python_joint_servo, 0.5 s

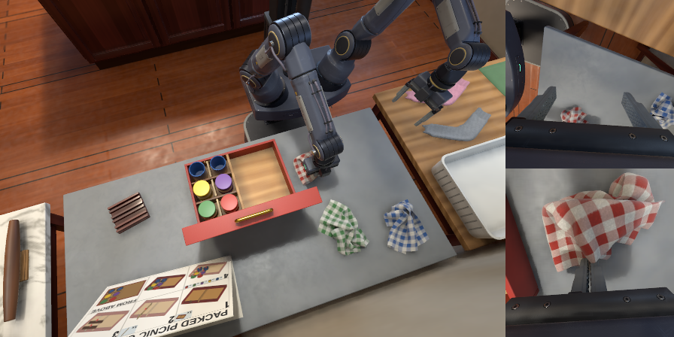R joints -35 41 -31 91 5 56 7, 496 -106 847, 0 8 -100, 0 100 8, 3. L joints 7 10 12 94 -10 77 -68, 421 225 991, 0 -21 -98, 96 26 -5, 100. Torso joints 409. Base. Camera 759 -421 1730, -37 10 -93, 29 96 -2
right.servo_j([-0.612, 0.709, -0.539, 1.591, 0.094, 0.969, 0.123])
right.gripper.move(0.003)
left.servo_j([0.130, 0.168, 0.215, 1.648, -0.178, 1.340, -1.179])
left.gripper.move(0.100)
torso.move(0.409)
base.move(0.000, 0.000, 0.000)

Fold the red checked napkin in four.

right.servo_j([-0.604, 0.734, -0.532, 1.605, 0.093, 0.930, 0.116])
right.gripper.move(0.001)
